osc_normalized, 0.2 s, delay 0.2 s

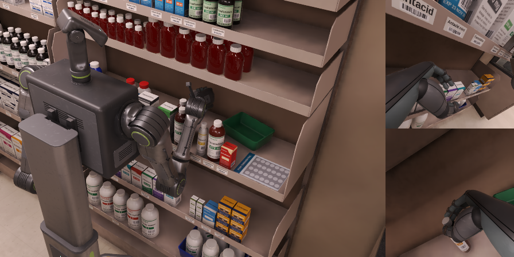R 625 -98 1249, 44 79 -43, 89 -46 5, 19, tips 18 37 148, 28 74 150, 7 75 149, -12 49 68, -25 48 62. L 324 83 954, -15 -84 -53, -98 18 0, 44, tips 18 -25 148, 28 -86 149, 7 -87 149, -12 -48 79, -26 -47 71. Camera -712 -930 2189, 68 43 -59, 56 -83 4

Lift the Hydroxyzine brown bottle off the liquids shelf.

[-0.031, -0.100, 0.104, -0.040, -0.089, -0.097, 0.94, 0.000, 0.000, 0.000, 0.000, 0.000, 0.000, 0.000, 0.000, 0.000, 0.000, 0.000, 0.000, 0.000, 0.000, 0.000, 0.000, 0.000, 0.000, 0.000, 0.000, 0.000, 0.23, 0.000, 0.000, 0.000, 0.000, 0.000, 0.000, 0.000, 0.000, 0.000, 0.000, 0.000, 0.000, 0.000, 0.000, 0.000]
